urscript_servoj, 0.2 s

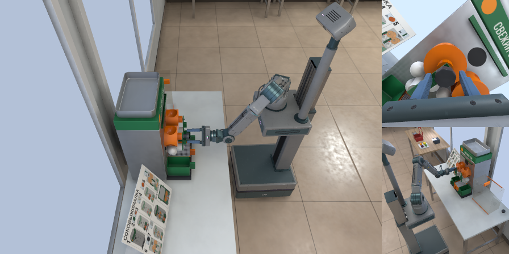R joints -64 54 -28 107 55 -59 -61, 643 314 319, 100 -5 0, -2 -54 84, 56. Torso joints 598. Base. Camera 661 1308 1547, -2 -65 -76, -100 4 -1
servoj([-1.1186, 0.9400, -0.4950, 1.8742, 0.9591, -1.0233, -1.0657])
rq_move(125)
set_torso([0.598])
set_base([0.000, 0.000, 0.0000])

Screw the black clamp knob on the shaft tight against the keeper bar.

servoj([-1.1947, 0.9762, -0.5970, 1.8731, 0.9857, -0.9592, -1.4900])
